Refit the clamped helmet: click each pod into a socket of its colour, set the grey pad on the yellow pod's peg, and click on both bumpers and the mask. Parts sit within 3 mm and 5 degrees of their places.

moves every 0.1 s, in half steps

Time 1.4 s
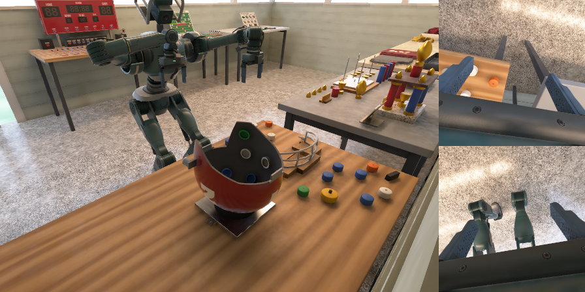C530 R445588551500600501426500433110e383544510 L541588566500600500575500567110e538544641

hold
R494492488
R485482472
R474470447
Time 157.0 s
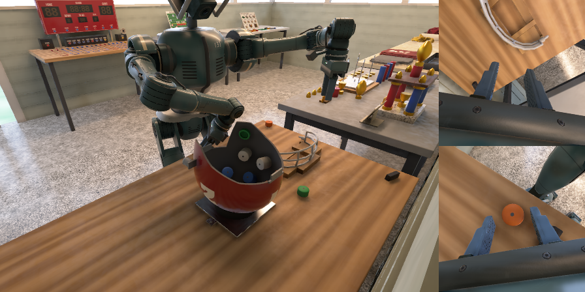C530 R480628460443582501502500600055e457553417 L593573461500600500510500599039e603536533

R482534502
R486524500
R493512499
R497504500
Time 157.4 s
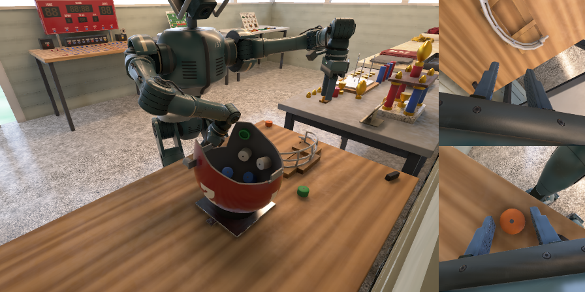C530 R478632460443582501502500600055e456556416 L593573461499600500510500599039e603536533

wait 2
R500500500500500500460
R500500500500500500460
R500500500500500500460
R500500500500500500460
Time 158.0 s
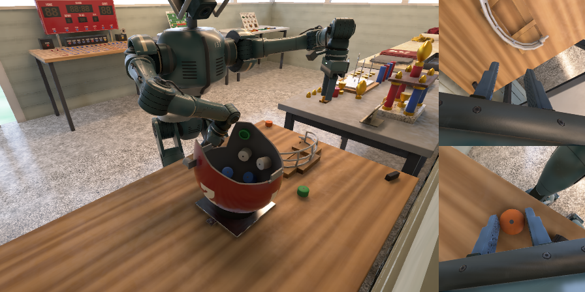C530 R478632460443582501502500600036e456556416 L593573461499600500510500599039e603536533

R500500500500500500464
hold
hold
hold
R503478497499498496500
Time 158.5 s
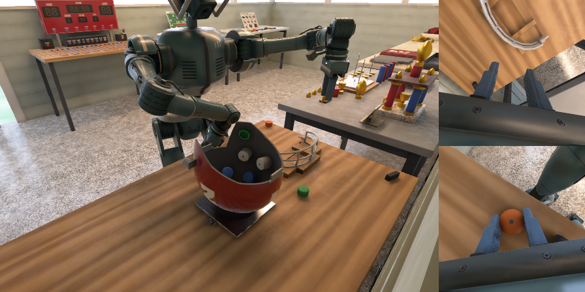C530 R478632460443582501502500600034e456556416 L593573461499600500510500599039e603536533

R507454493496496490500
R515430476494490477500
R523414459491486466500
R532406444487484462500
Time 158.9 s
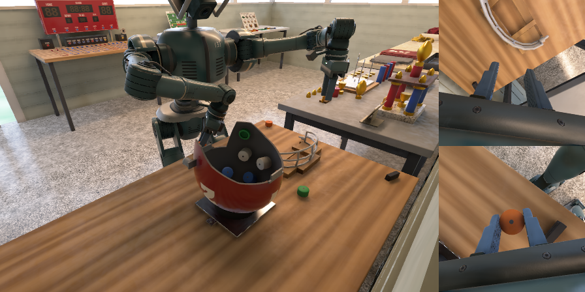C530 R482615453461592492494507600034e449544413 L593573461499600500510500599039e603536533

R538404434484484459500
R541410429484484459500
R541416423484484459500
R544424414482484458500
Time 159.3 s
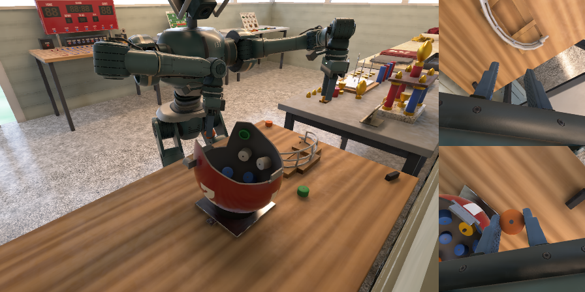C530 R491596437494597477486522597034e433530412 L593573461499600500510500599039e603536533

R545436407481484456500e419480503
R549458400481484456500e425500503
R551484399481484459500e436524500
R555510394481486459500e452542498
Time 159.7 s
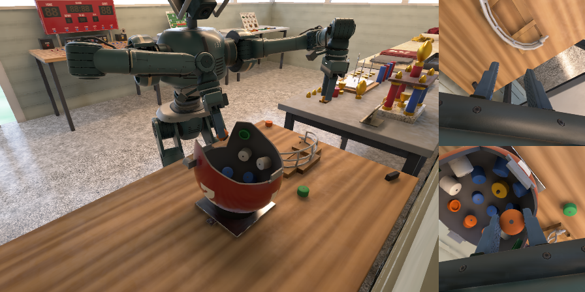C530 R502588415528589465485540590034e417530412 L593573461499600500510500599039e603536533

R559532401482486461500e463552495
R565544407481486459500e480562495
R569552414478486459500e491568494
R577552427478486459500
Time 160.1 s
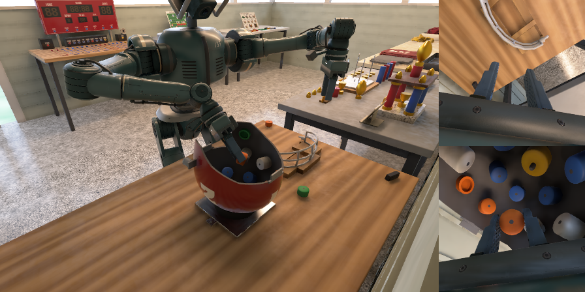C530 R515596397553573458490555583034e412543411 L593573461500600500510500599039e603535533

R580546441481486459500
R567534462485488466500
R549522484488492478500
R528512497494496489500
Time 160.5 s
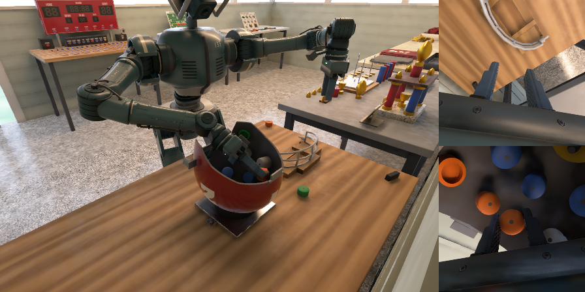C530 R530603387573552455498567574034e416557411 L593573461500600500510500599039e603536533

R510506501
R501502501501500499500
hold
hold
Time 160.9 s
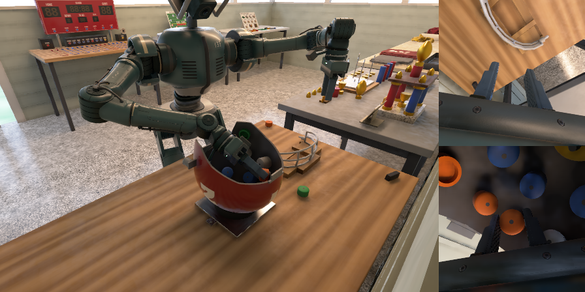C530 R531604387574551456499567574034e417559411 L593573461499600500510500599039e603536533

R507504501501498499500
R514506503
R516504501500498500500
R516502501
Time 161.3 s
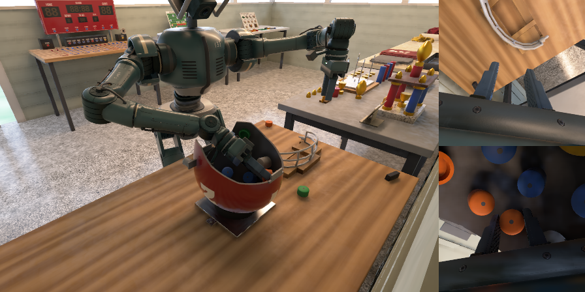C530 R533605387575551457498567575034e418560411 L593573461499600500510500599039e603536533

R511502500
R511502500
R514502500
R517502500
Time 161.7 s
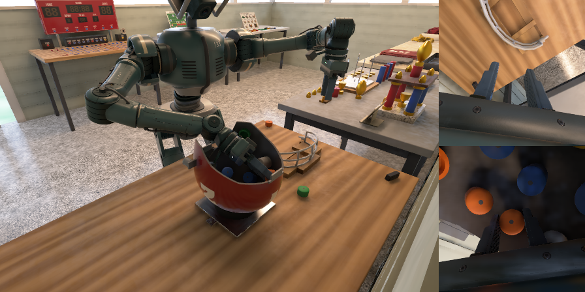C530 R535605387574551457498567575034e421560411 L593573461500600500511500599039e603536533

R523504500
R521504498
R528504499e527496498
R532506498
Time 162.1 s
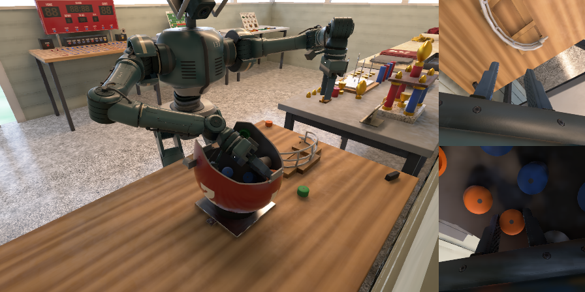C530 R536605387574551456498567575034e423560411 L592573461500600500511500599039e603536533

R532506498
hold
hold
R525504500
R517504500
